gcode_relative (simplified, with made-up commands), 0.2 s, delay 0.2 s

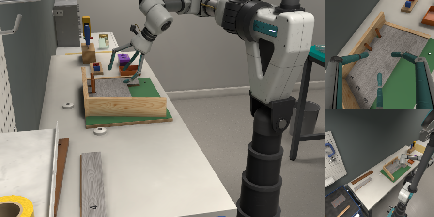R 376 -504 118, 43 -43 -79, -87 4 -50, 77, tips 0 -45 199, 39 23 200, -39 22 199. Base. Camera 782 961 614, -35 -85 -40, -93 37 1

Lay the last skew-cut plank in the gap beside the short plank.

G91 G1 X31.3 Y42.6 Z5.5 A-0.3 B-1.3 C0.4 S81.0
M100 (middle) -1.2 1.1 0.0
